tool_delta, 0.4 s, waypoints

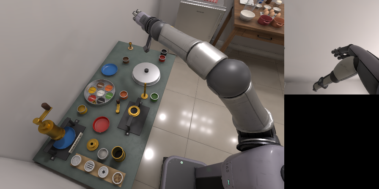R 13 381 641, 12 64 76, -77 -42 48, 81, tips 13 -10 103, 18 89 104, 3 90 105, -11 90 102. Base. Camera 1652, 2 84 54, 100 -3 0

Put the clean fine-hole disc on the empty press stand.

R666453499487569513500i500500500r500500500
